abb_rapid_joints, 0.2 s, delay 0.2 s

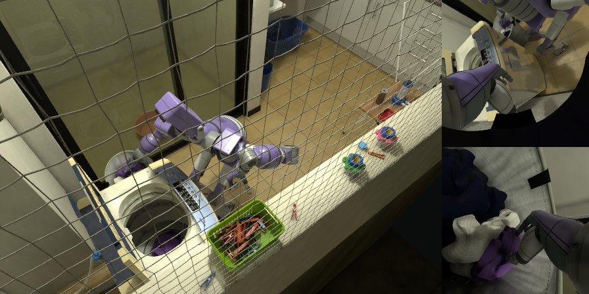R joints 14 34 12 62 7 -16 6, 259 -605 355, -20 -45 -87, 97 -23 -10, 32, tips 15 15 124, 15 79 126, 7 44 74, -10 40 66. L joints 116 116 -32 134 131 -96 -63, 269 360 963, 30 43 -85, -9 90 43, 71, tips 15 12 123, 15 -105 123, 6 -44 74, -10 -40 66. Torso joints 213. Base. Camera 942 749 2300, -50 -36 -79, -56 82 -2
T_ROB_R: MoveAbsJ [14.2,34.2,12.5,61.7,6.7,-16.1,6.4], vmax, fine, tool0;
T_ROB_R: g_MoveTo 31.9;
T_ROB_R: Set_thumb [14.8,14.7,124.4];
T_ROB_R: Set_index [14.8,79.3,125.5];
T_ROB_R: Set_middle [6.7,43.8,74.0];
T_ROB_R: Set_ring [-9.8,40.1,65.7];
T_ROB_L: MoveAbsJ [116.3,116.0,-31.5,134.5,131.3,-96.2,-63.4], vmax, fine, tool0;
T_ROB_L: g_MoveTo 71.4;
T_ROB_L: Set_thumb [15.0,11.9,122.8];
T_ROB_L: Set_index [14.7,-105.4,123.1];
T_ROB_L: Set_middle [6.2,-43.7,74.5];
T_ROB_L: Set_ring [-9.9,-40.3,66.1];
Set_torso [212.9];
Set_base [0.0,0.0,0.0];

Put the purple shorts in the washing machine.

T_ROB_R: MoveAbsJ [16.3,34.1,11.4,57.8,6.6,-13.9,6.0], vmax, fine, tool0;
T_ROB_R: g_MoveTo 32.2;
T_ROB_R: Set_thumb [14.9,14.4,124.4];
T_ROB_R: Set_index [14.9,79.7,125.5];
T_ROB_R: Set_middle [6.6,43.8,74.1];
T_ROB_R: Set_ring [-9.8,40.1,65.8];
T_ROB_L: g_MoveTo 71.3;
T_ROB_L: Set_thumb [15.0,12.0,122.7];
T_ROB_L: Set_index [14.6,-105.5,123.1];
T_ROB_L: Set_middle [6.2,-43.7,74.7];
T_ROB_L: Set_ring [-9.9,-40.5,65.8];
Set_base [0.1,0.0,0.0];
